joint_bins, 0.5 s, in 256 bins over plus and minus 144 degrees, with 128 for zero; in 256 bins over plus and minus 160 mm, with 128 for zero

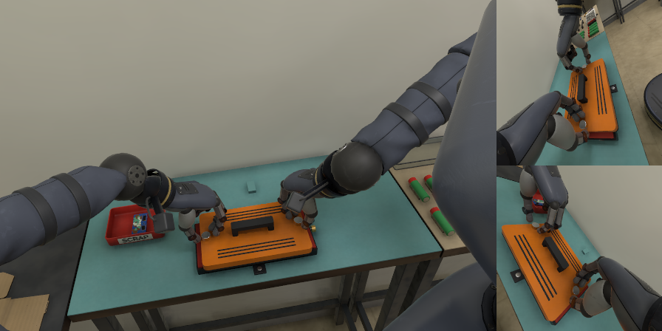R joints 112 26 -122 128 51 -62 102, 446 -42 52, 0 0 -100, 97 24 0, 23, tips 15 28 124, 24 66 125, 7 66 125, -10 41 64, -21 39 59. L joints 104 51 -116 107 117 -41 -38, 488 139 51, 0 0 -100, -21 98 0, 23, tips 15 -28 125, 24 -66 125, 7 -66 125, -10 -40 65, -21 -39 59. Torso joints 642. Base. Camera 19 194 608, 72 -24 -65, -36 -93 -6

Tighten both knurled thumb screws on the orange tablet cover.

133 132 121 125 134 152 98 61 128 128 128 128 128 128 128 128 128 128 127 129 128 128 128 137 127 118 138 93 135 185 62 128 128 128 128 128 128 128 128 128 128 128 129 128 128 128 126 128 128 128
